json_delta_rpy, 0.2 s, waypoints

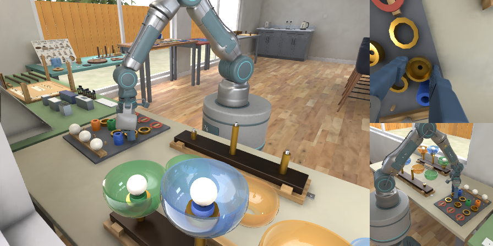R 558 11 32, 1 0 -100, 24 97 0, 52. Base. Camera 737 805 484, -43 -79 -44, -88 47 1

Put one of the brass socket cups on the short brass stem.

{"arm": {"position": {"x": -20.8, "y": 17.4, "z": 19.8}, "grip": 0.49}}
